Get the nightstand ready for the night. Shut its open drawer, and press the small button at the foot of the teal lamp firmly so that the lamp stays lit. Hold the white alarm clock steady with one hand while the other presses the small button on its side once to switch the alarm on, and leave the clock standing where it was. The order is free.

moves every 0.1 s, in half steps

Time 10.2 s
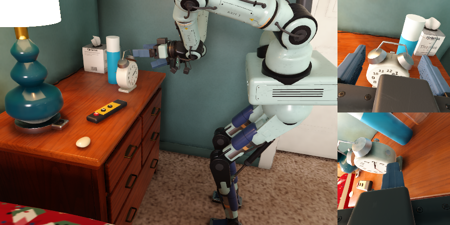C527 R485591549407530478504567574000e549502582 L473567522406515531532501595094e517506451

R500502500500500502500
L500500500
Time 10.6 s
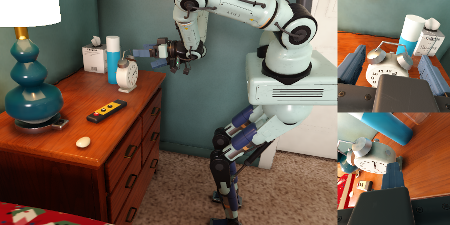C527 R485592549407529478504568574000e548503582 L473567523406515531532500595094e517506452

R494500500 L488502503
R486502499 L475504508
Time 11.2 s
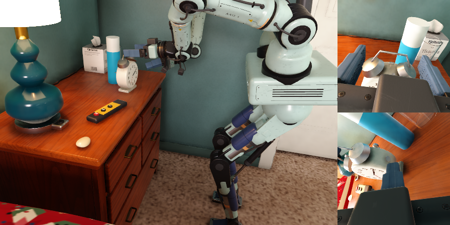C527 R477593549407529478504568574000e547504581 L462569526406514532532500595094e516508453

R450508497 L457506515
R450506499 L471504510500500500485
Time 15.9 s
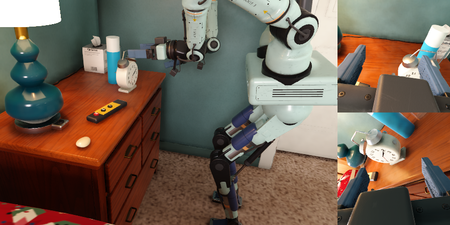C527 R500584548407529478504567574094e553496584 L472561496406514532532500595094e526493432

hold
hold
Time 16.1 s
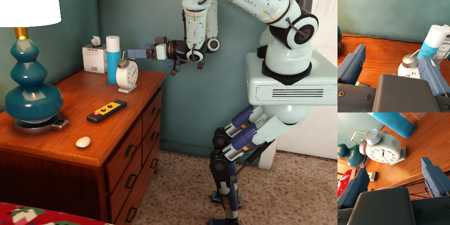C527 R499584548407529478504567574094e553496584 L472561496406514532532500595094e526493432

done
